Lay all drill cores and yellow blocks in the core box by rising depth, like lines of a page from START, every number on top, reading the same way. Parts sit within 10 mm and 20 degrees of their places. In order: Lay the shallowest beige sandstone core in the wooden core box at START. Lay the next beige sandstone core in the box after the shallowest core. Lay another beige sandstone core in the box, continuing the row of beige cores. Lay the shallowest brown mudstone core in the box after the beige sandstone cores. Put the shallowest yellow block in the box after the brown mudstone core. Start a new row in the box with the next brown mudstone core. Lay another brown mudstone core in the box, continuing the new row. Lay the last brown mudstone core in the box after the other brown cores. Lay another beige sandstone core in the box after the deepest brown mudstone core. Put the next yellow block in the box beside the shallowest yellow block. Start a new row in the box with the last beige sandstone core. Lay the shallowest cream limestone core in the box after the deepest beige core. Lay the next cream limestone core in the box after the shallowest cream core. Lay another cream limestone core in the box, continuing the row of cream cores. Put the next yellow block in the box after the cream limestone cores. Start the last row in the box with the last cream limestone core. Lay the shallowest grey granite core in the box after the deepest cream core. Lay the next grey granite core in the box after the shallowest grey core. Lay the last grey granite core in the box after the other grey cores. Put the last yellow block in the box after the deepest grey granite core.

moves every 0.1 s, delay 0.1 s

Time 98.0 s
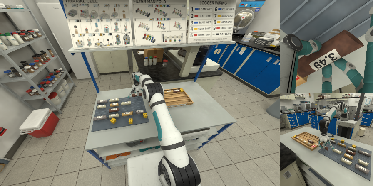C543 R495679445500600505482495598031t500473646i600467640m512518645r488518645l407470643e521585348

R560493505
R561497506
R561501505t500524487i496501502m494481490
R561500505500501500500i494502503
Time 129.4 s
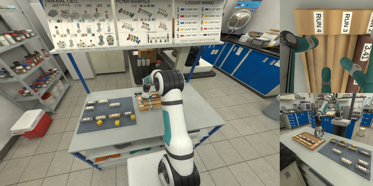C542 R514678415500600505573497569052t500466646i610465632m520528647r480528647l387463629e531557330

R448500470499521501500i504499496
R448500470499521502500
R449499470499522502500
R449499470498522501500
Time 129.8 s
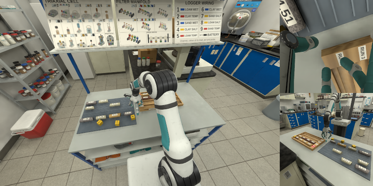C542 R490678402500600504591498541052t500466646i610465632m520528647r480528647l387463629e522554324

R448499471498521501500
R448500471499521501500
R449500470499521501500
R449499470499522501500
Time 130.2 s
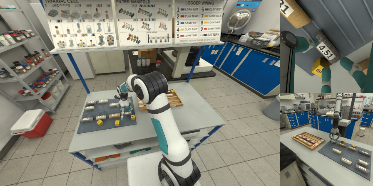C542 R467678389500600502600499509052t500466646i610465632m520528647r480528647l387463629e512554320

R449499470499522501500
R448500470499521501500
R449500470499521501500
R453499473499520501500
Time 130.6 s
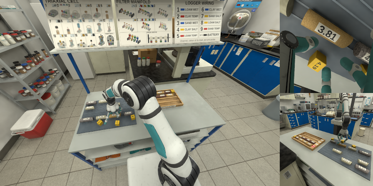C542 R443678376500600501597500476052t500466646i610465632m520528647r480528647l387463629e502557315

R459499476499517501500
R471499482500512501500
R482499489500508500500
R492499494
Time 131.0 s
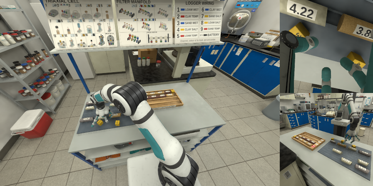C542 R427679367500600500589500455052t500466646i610465632m520528647r480528647l387463629e494560312

R498499498500501501500
hold
hold
hold
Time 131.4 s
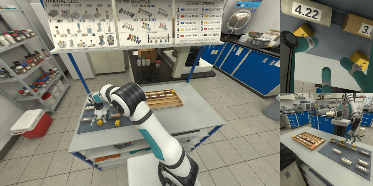C542 R426679367500600500588500453052t500466646i610465632m520528647r480528647l387463629e492561312

hold
R502499499
R503499499
hold
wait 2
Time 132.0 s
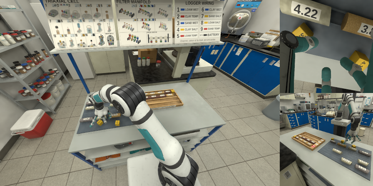C542 R426679367500600500588500453052t500466646i610465632m520528647r480528647l387463629e493561312

B500504500
B500515500
B501526500
B501531500
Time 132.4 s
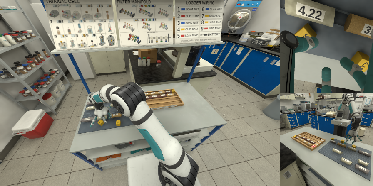C542 R425678367499600500588501453052t500466646i610465632m520528647r480528647l387463629e492561312

B501527500
B501514500
hold
hold
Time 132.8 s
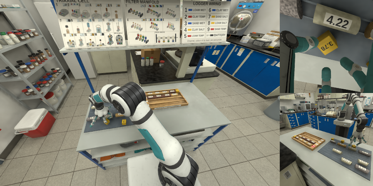C542 R427679367500600500588500453052t500466646i610465632m520528647r480528647l387463629e495560312

hold
hold
hold
hold
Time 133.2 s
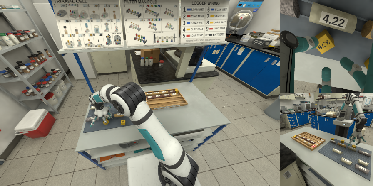C542 R426679367500600500588500453052t500466646i610465632m520528647r480528647l387463629e493561312

hold
R501505498500501500500
R500513497500502500500
R500519498
